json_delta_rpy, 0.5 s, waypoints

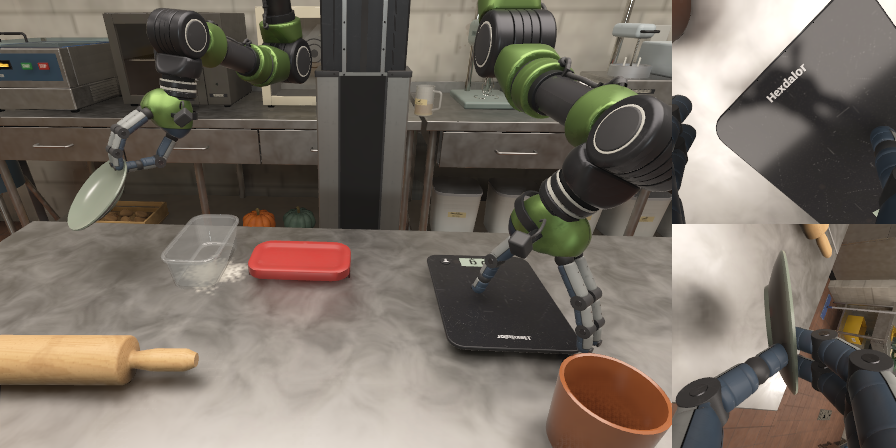R 403 -397 167, 56 -54 -62, 44 -44 78, 0, tips 0 -5 143, 12 10 147, -12 9 147. L 599 221 50, 9 -1 -100, -76 -65 -6, 126, tips 0 75 145, 12 -74 147, -12 -74 147. Camera 1020 -4 387, -88 -5 -46, -6 100 0

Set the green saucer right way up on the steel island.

{"right": {"position": {"x": -13.7, "y": -13.9, "z": -100.2}, "rotation": {"roll": -0.6, "pitch": 0.0, "yaw": 8.0}, "thumb": {"thumb_x": 0.0, "thumb_y": 15.0, "thumb_z": -7.0}, "index": {"index_x": 0.0, "index_y": -20.7, "index_z": -10.1}, "middle": {"middle_x": 0.0, "middle_y": -20.0, "middle_z": -11.0}}, "left": {"position": {"x": -0.1, "y": -0.3, "z": 0.1}, "rotation": {"roll": 0.0, "pitch": -0.1, "yaw": 0.0}}}
